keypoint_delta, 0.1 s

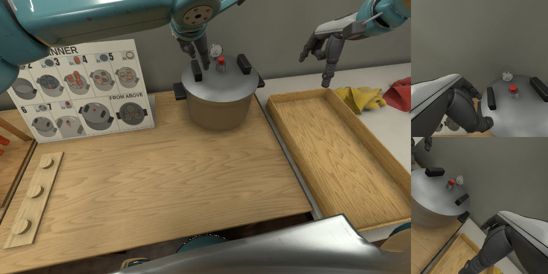R 276 253 386, 7 100 1, -18 1 98, 66, tips 15 -8 124, 15 102 125, 6 44 75. L -18 243 413, 25 94 21, 58 3 -82, 29, tips 15 -16 124, 15 -77 126, 6 -43 74. Base. Camera 1322, 0 82 57, 100 0 0

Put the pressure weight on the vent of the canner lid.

R500500500t500500500i500499500m499500500 L484489467467508478473510471t500500500i500500500m500500499
